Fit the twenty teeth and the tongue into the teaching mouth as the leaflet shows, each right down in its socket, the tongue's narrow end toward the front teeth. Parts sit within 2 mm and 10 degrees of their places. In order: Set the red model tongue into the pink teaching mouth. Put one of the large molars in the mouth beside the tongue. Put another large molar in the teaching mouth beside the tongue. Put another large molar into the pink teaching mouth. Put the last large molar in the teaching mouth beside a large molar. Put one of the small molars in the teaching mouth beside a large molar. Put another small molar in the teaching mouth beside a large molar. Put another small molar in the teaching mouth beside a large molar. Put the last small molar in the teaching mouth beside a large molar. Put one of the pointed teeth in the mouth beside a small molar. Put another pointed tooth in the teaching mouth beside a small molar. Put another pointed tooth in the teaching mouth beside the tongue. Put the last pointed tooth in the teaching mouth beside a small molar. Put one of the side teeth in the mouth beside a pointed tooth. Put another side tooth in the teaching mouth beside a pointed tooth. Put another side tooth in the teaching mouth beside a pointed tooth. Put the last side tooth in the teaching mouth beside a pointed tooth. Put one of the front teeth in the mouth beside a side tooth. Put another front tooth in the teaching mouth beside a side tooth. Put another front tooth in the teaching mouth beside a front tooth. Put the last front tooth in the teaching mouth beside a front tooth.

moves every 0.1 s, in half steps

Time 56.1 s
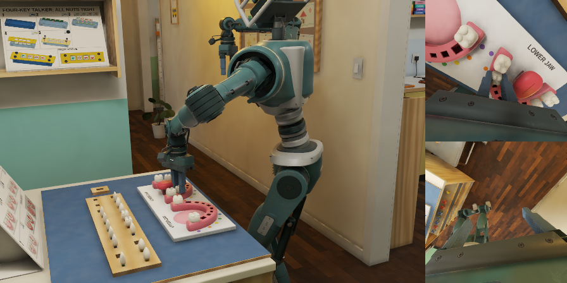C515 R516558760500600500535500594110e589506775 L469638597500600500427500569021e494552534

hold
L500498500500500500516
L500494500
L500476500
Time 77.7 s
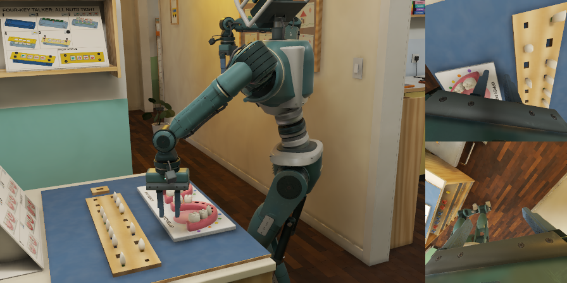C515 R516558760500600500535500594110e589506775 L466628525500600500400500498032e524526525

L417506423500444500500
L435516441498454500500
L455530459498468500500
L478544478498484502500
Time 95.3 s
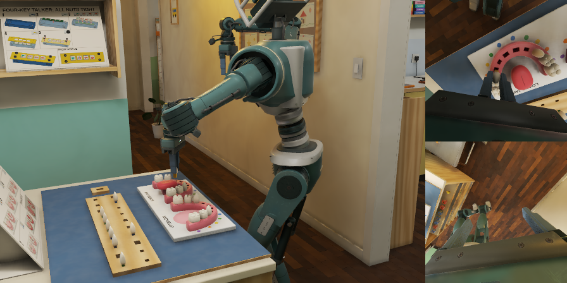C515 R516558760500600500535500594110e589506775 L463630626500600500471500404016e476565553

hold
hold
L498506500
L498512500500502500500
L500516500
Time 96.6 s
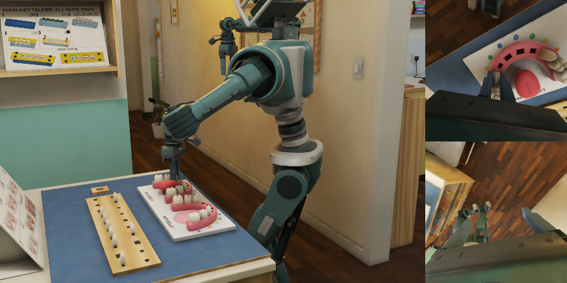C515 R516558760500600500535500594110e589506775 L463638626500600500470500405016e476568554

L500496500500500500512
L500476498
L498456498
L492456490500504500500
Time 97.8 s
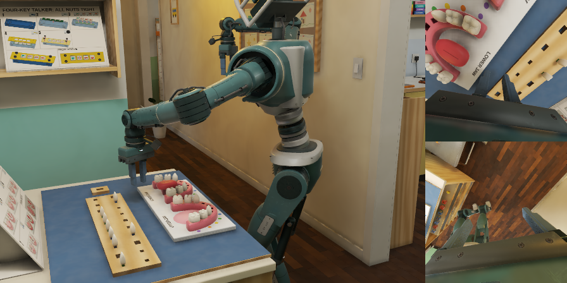C515 R516558760500600500535500594110e589506775 L436628593500600500431500428028e485555540

L411500399500544502500e496486500
L413502401500544502500e488494508
L417504407500542502500
L437518427498532500500
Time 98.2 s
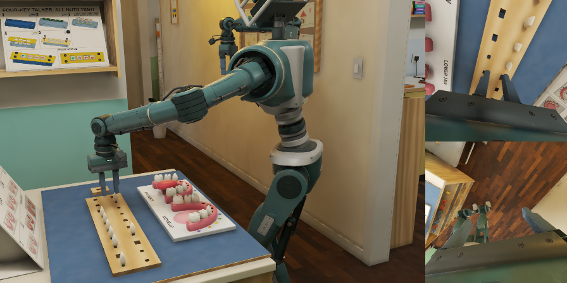C515 R516558760500600500535500594110e589506775 L417629572500600501412501453028e483554541

L457530453498522502500
L478544478498512502500
L492552494
L500550500
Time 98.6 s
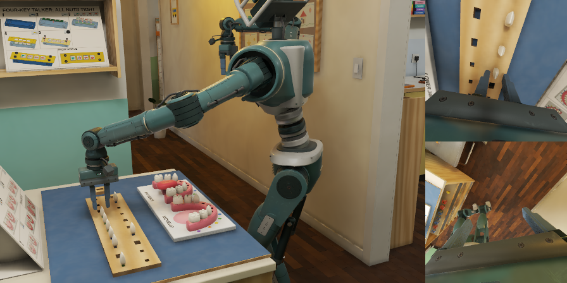C515 R516558760500600500535500594110e589506775 L412639565500600500407500462028e480558545

L502538502500500500500
L502522500
L500510502
hold
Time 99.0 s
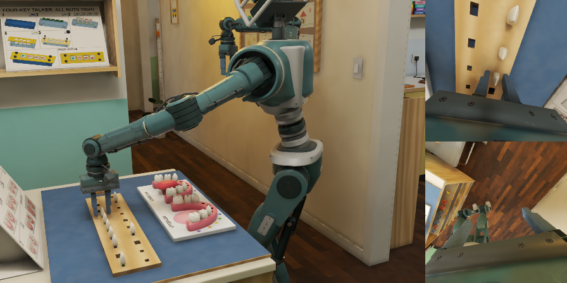C515 R516558760500600500535500594110e589506775 L412643565500600500407500462028e479560547

L500500500
hold
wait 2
L500500500500500500481
hold
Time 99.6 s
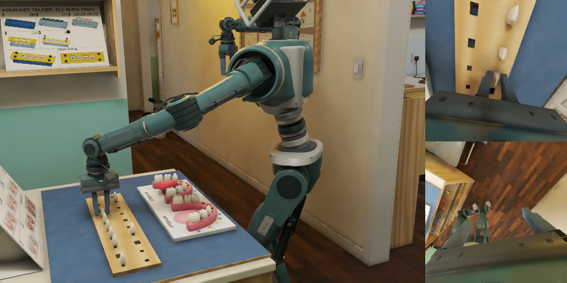C515 R516558760500600500535500594110e589506775 L412643565500600500407500462017e479560547

hold
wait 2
L500500500500500500496
L500496500
L500488500
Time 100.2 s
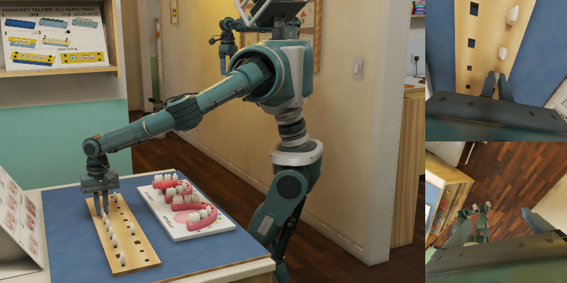C515 R516558760500600500535500594110e589506775 L412643565500600500407500462012e479560547

L500468500
L500440500
L510422506500502500500
L524424516500508500500
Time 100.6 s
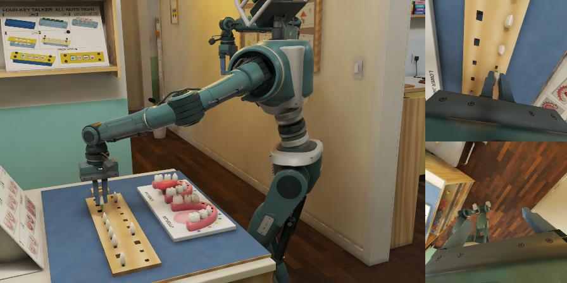C515 R516558760500600500535500594110e589506775 L412631565500600500407500463012e481555543

L548444531500514500500
L577472549500520498500
L599492563500526498500
L609500571500530498500
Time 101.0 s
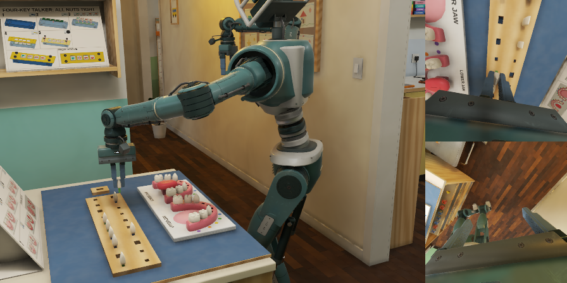C515 R516558760500600500535500594110e589506775 L427623575499600500403499476012e489550537

L613504575500530498500
L613504575500530498500
L613502573502530498500
L613502573502530498500
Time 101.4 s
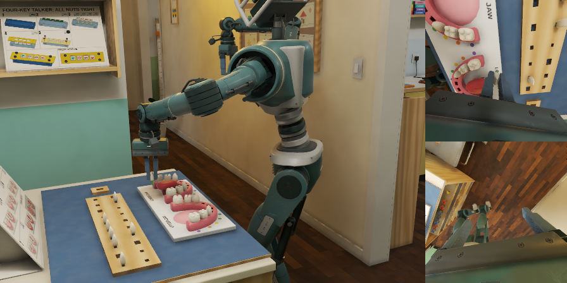C515 R516558760500600500535500594110e589506775 L448623590499600499400499496012e493548533

L609502571500528498500
L601502567500526498500
L581508553500522498500
L550516531500514500500
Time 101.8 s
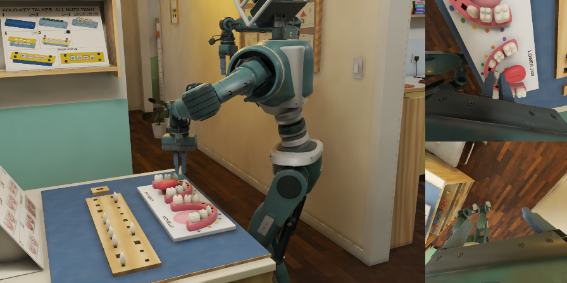C515 R516558760500600500535500594110e589506775 L472624606500600500402500518012e491551536

L524526516e486510510
L508532508502502500500e490508508
L500526502
L500514500
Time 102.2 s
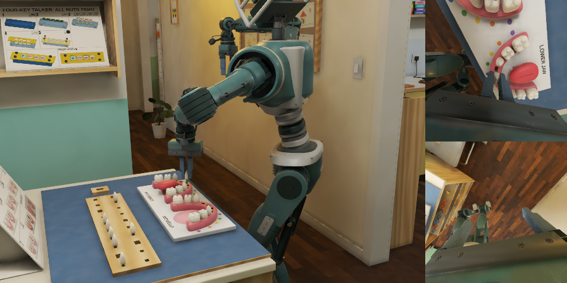C515 R516558760500600500535500594110e589507775 L475630608500600500402500521012e489554537

L500506498
hold
hold
hold
L498506500
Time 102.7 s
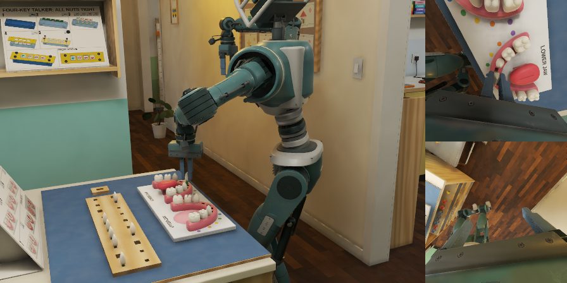C515 R516558760500600500535500594110e589506775 L475631608500600500402500521012e489554537

L498512500
L500516500
L502516500
L500520500
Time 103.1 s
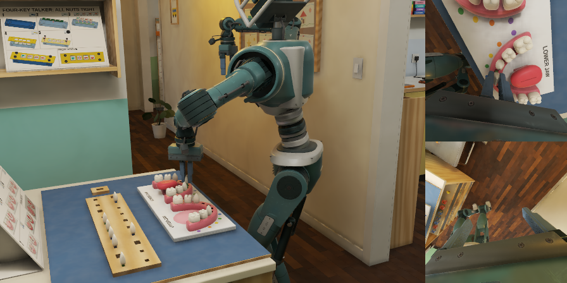C515 R516558760500600500535500594110e589506775 L475634608500600500402500521012e488555538

L500524500
L500520500
L500514500
L500508500
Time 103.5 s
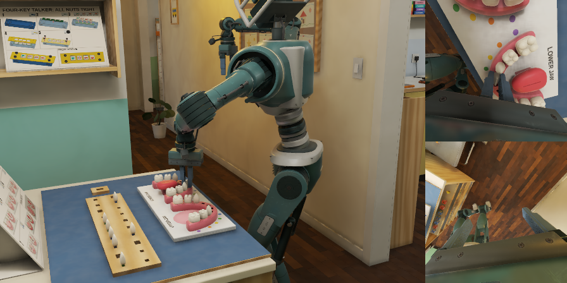C515 R516558760500600500535500594110e589506775 L475638608500600500402500521012e488557538

hold
hold
L500502500500500498516
L500496500
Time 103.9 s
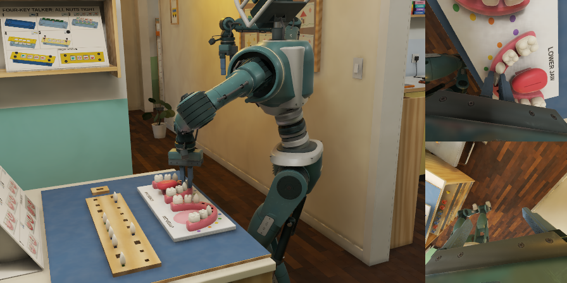C515 R516558760500600500535500594110e589506775 L475638608500600500402500521012e488557538

L500476500500500500500
L500454498
L494454492500498500500
L482464480500494500500
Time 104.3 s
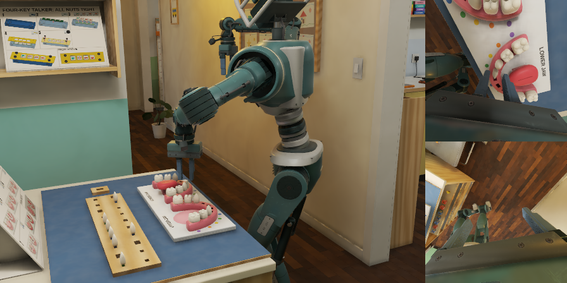C515 R516558760500600500535500594110e589506775 L474631607500600500402500520028e489554537

L463480456500488500500
L443494431500482500500
L431500415500478500500
L425500409500476500500
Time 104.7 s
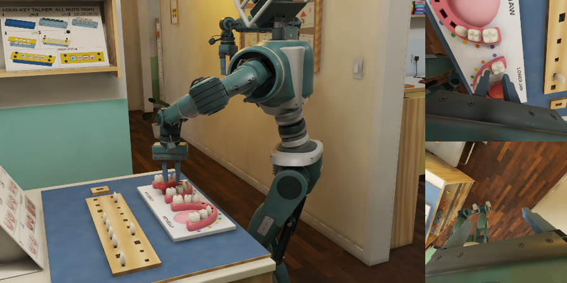C515 R516558760500600500535500594110e589506775 L461628591500600500400500506028e496546532

L423502407500476500500
L421500405500476500500
L421500405500476500500
L421500405500476502500
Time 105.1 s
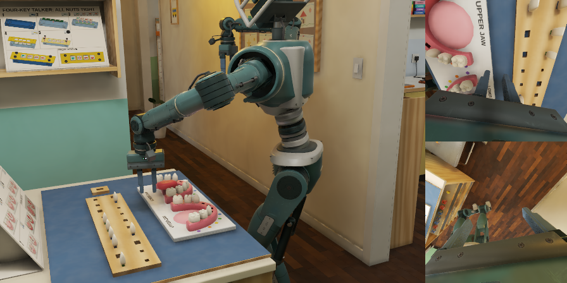C515 R516558760500600500535500594110e589506775 L445628570501600501401501488028e500543530

L421500405498476502500
L423500407498476500500
L425502409500476500500
L429506415500478502500
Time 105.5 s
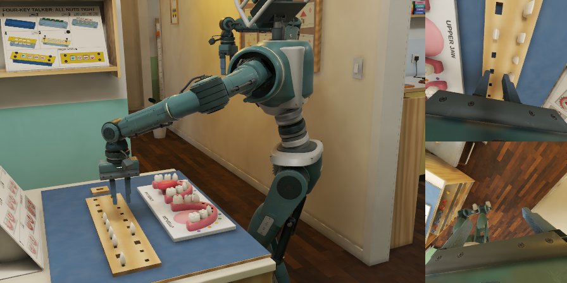C515 R516558760500600500535500594110e589506775 L430628552501600501404501472028e497545531

L445518433498482502500
L461530455498488500500
L480544478498494500500
L492552494e482516514
